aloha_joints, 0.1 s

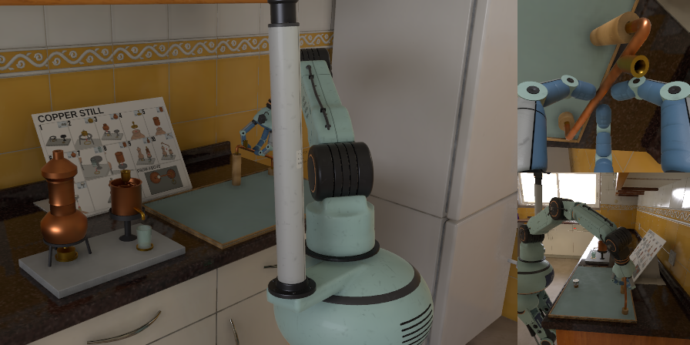R joints 39 54 52 31 76 -45, 569 -322 100, 22 38 -90, 98 -10 20, 20, tips 0 -18 133, 15 9 133, -16 9 132. Torso joints 302. Base. Camera -725 958 630, 67 -68 -31, -70 -71 3
[0.678, 0.940, 0.915, 0.534, 1.323, -0.786, 0.14, 0.000, -0.018, 0.133, 0.015, 0.009, 0.133, -0.016, 0.009, 0.132, 0.302, 0.000, 0.000, 0.000]

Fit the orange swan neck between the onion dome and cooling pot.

[0.678, 0.940, 0.915, 0.534, 1.323, -0.786, 0.09, 0.000, -0.014, 0.133, 0.011, 0.006, 0.133, -0.013, 0.008, 0.132, 0.302, 0.000, 0.000, 0.000]
